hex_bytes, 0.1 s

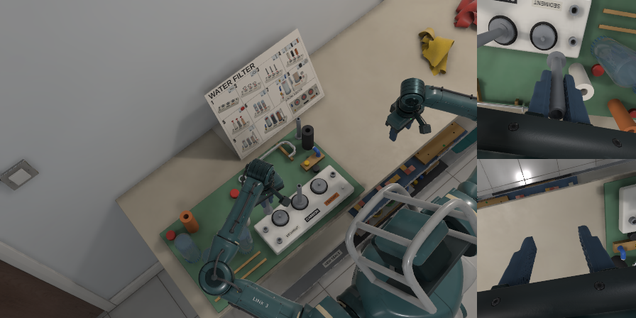R 327 1330 768, 1 100 0, -78 1 -62, 53. L -97 1362 570, -1 100 0, -84 0 -55, 15. Base. Camera 2393, -12 88 47, 99 13 0

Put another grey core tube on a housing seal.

8008008008008008008388337A68AA7FC7FB7C7FF9800800800
